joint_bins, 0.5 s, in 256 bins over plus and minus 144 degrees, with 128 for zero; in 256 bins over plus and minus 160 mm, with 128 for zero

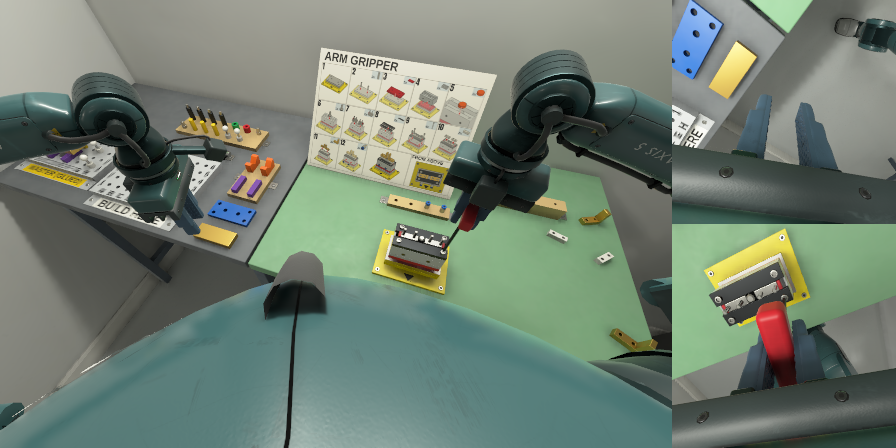R joints 60 64 -56 132 -96 103 99, 335 -246 209, 1 -1 -100, -58 -82 0, 17. L joints 91 54 -97 118 -92 85 -26, 399 211 182, 0 0 -100, -100 -1 0, 24. Torso joints 492. Base. Head -6 55. Camera 101 -8 559, 57 -6 -82, -11 -99 0

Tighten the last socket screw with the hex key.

129 129 126 128 128 127 72 0 128 128 128 128 128 128 128 56 129 128 128 128 128 128
